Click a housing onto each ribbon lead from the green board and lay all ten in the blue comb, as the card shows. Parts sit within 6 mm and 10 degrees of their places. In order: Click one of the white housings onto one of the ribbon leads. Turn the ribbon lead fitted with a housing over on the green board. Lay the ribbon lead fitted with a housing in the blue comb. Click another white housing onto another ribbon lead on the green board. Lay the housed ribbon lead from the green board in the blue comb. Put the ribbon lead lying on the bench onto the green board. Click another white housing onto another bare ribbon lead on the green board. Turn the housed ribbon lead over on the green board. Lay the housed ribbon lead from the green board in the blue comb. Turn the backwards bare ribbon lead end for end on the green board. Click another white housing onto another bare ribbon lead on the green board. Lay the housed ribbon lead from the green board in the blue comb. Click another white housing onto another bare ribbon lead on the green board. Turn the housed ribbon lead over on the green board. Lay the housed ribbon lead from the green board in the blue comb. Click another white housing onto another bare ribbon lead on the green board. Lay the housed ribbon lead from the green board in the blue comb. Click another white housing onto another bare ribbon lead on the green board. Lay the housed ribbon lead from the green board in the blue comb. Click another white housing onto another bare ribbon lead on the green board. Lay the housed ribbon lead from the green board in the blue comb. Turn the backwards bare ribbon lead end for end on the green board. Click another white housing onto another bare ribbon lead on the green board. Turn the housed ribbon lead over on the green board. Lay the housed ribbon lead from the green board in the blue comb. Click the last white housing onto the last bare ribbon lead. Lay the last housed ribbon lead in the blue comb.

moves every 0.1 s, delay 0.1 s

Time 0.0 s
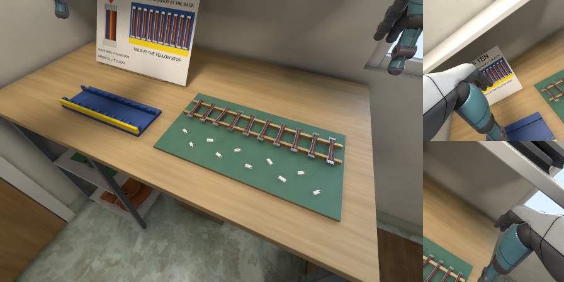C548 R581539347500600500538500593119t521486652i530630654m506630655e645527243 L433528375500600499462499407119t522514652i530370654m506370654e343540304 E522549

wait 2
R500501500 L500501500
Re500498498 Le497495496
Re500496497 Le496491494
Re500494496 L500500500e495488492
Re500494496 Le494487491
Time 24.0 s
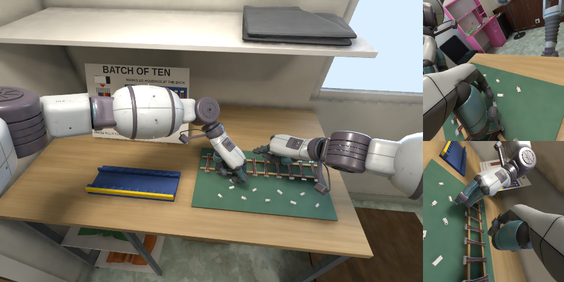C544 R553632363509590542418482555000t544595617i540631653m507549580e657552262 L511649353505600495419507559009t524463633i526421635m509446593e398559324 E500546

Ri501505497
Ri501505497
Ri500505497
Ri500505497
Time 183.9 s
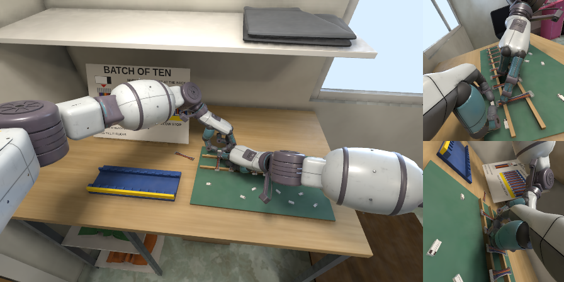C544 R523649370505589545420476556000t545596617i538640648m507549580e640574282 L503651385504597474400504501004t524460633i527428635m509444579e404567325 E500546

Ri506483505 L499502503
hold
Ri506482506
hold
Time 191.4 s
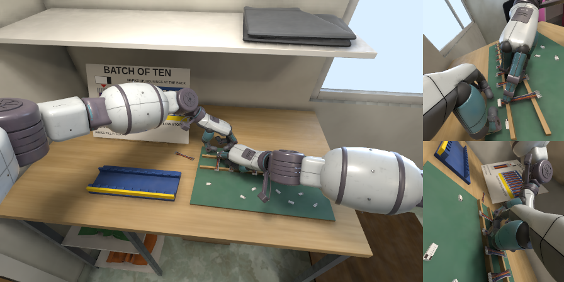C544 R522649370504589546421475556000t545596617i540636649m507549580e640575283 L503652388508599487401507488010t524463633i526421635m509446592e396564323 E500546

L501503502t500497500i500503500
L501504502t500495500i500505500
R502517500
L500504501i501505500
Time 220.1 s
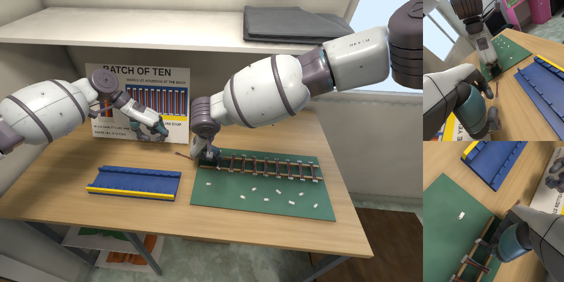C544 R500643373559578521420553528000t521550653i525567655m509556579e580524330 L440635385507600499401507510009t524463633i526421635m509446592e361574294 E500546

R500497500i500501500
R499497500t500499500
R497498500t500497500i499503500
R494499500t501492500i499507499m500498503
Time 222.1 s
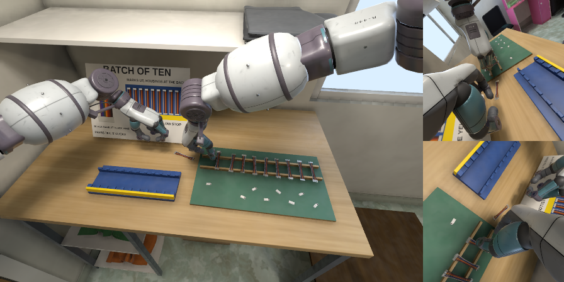C544 R495631373559578521420553528024t579571638i524639647m506593651e578517329 L440635385507600499401507510009t524463633i526421635m509446592e361574294 E500546

Rt490544463i511524480
Rt491517486i506506494m501513490
Rt499499502i503494506m500488509
Rt496489513i502485514m500432526
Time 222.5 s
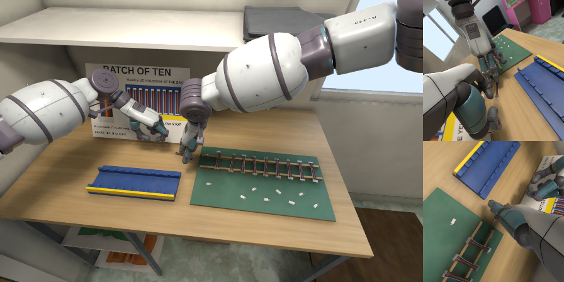C544 R495630373559578521420553528034t579625593i537674623m506683632e578517329 L440635385507600499401507510009t524463633i526421635m509446592e361574294 E500546

Rt485482520i503471522m501381494
Rt472478519i503475517m501387444
Rt470483512m501438427
Rt482490504i500489505
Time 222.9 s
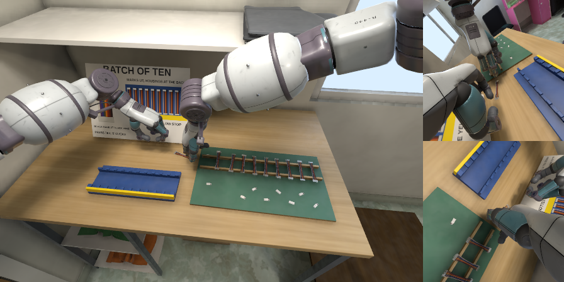C544 R495630373559578521420553528000t557604616i540645645m507553610e578517329 L440635385507600499401507510009t524463633i526421635m509446592e361574294 E500546

Rt492497499i500492504
Rt499497501m500500495
R501499500t500497500
R505495499501501502500t500498500e507494497
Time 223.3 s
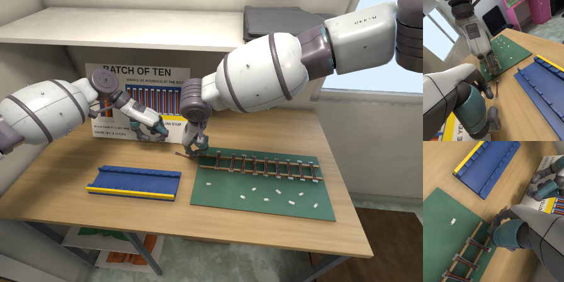C544 R495630373559578521420553528000t545597617i540636649m507550581e578517329 L440635385507600499401507510009t524463633i526421635m509446592e361574294 E500546

R512490498502502505500e522490492 L502500500
R528488496505504510500t499500500 L509499499
R545490493507506513500 L521500498
R556494491508507516500 L540499497
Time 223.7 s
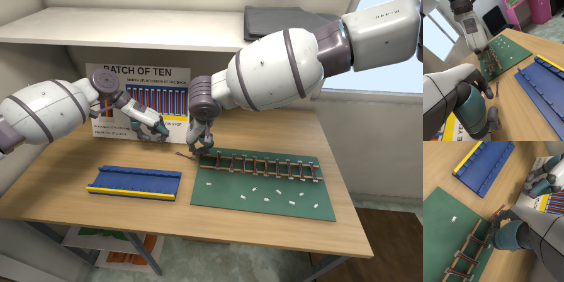C544 R502627372553582523417544533000t544596617i540636650m507550580e596515323 L443636385508600499401508510009t524463633i526421635m509446592e363574295 E500546

R559498490508507517500e583514456 L555500496e519503516
R558502490509506517500e581520449 L564502496500500501500e524504520
R557503490509506516500e578526443 L566503496e528505521
R557506490509507516500e573533436 L567507495e531509521
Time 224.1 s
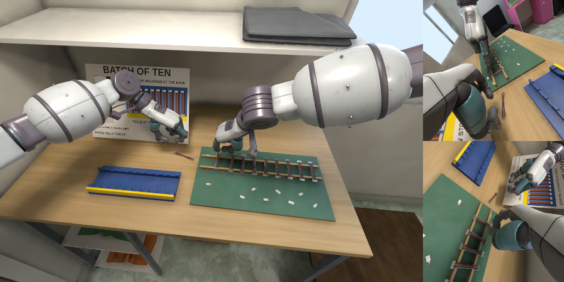C544 R524626369535589530413519545000t544596617i540636650m507550580e628523303 L465636384506600499401507510009t524463633i526421635m509446592e372576303 E500546

R557505491509507517500e566533430 L566507496e533509520
R556507490509507516500e558533428 L563513495e535512518
R552507491508506515500e547530431 L557518496e534513515
R540506494507504512500e532522446 L539520498e525512509
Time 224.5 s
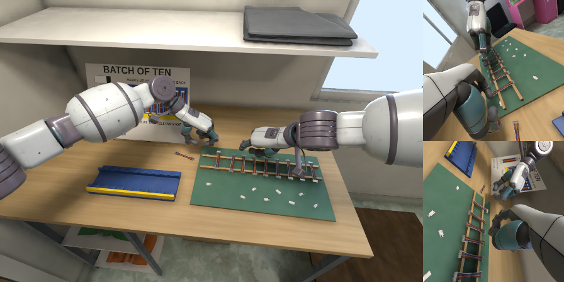C544 R547628365518591538417493555000t544596617i540636650m507550580e652535275 L491640382506600499401506510009t524463633i526421635m509446592e386581311 E500546

R526505497505503508500e519514464 L520519499e514510503
R511502499e508507483 L505512500
hold
hold
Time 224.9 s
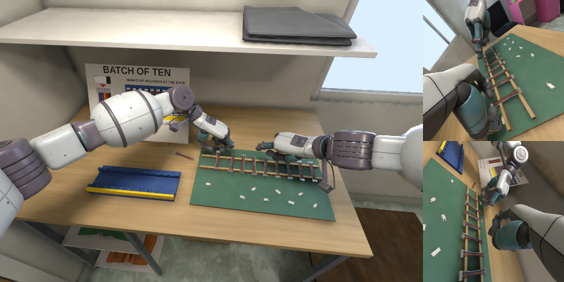C544 R556630364510590543420482557000t544596617i540636650m507550580e657539265 L500647381506600499401506510009t524463633i526421635m509446592e390583312 E500546

hold
R501501500
hold
hold
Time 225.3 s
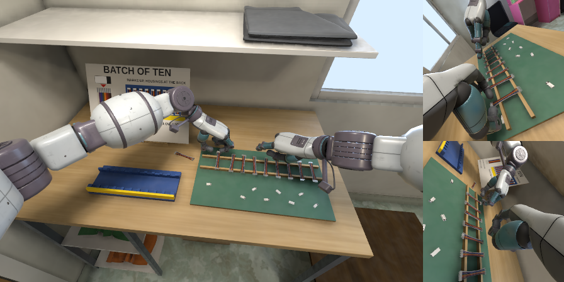C544 R556630364511590542420483557000t544596617i540636650m507550580e657539265 L500647381507600499401507510009t524463633i526421635m509446592e390583312 E500546

R500500501
hold
hold
hold
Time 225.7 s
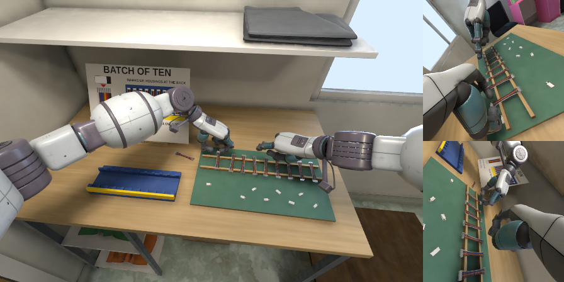C544 R556630364511590542420483557000t544596617i540636650m507550580e657539265 L500647381507600499401507510009t524463633i526421635m509446592e390583312 E500546

L502502503494499501500
L504503505488498501500
L507504507485498502500
L507505507485499502500
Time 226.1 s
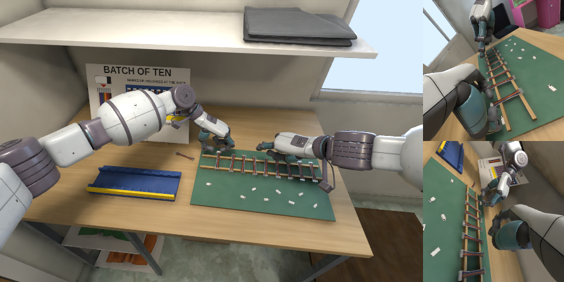C544 R556630364511590542420483557000t544596617i540636650m507550580e657539266 L501648382506599486400507507009t524463633i526421635m509446592e397584315 E500546

L506504506485499502500
L505505505487498502500
L504507504492499502500
L503509502
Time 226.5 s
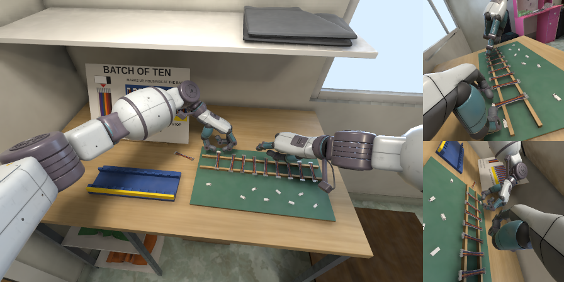C544 R556630364511590542420483557000t544596617i540636650m507550580e657539265 L503650384504595469400505504009t524463633i526421635m509446592e408584319 E500546

L501508501
L500505500500500500500
hold
hold
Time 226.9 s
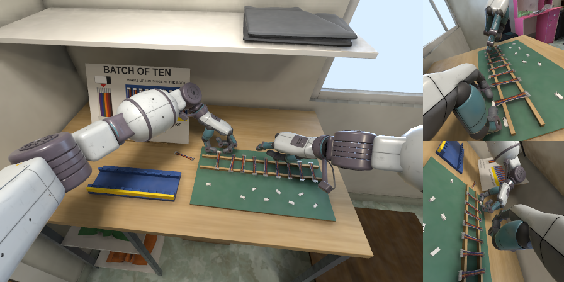C544 R556630364511590542420483557000t544596617i540636650m507550580e657539265 L503652384504595468400505504009t524463633i526421635m509446592e409585319 E500546

Lt500498500i500502500
L500499500t500495500i500505500
hold
Li501505500
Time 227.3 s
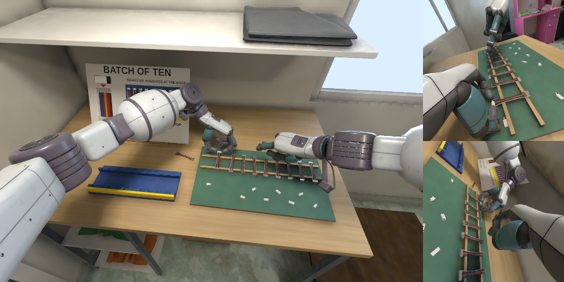C544 R556630364511590542420483557000t544596617i540636650m507550580e657539265 L503652384504595468400505504004t524459633i526424635m509446592e409585319 E500546

Lt500498500i501505500
Lt500498500i501505500
Lt500501499i500501499
Lt500498498i500502498m500500498
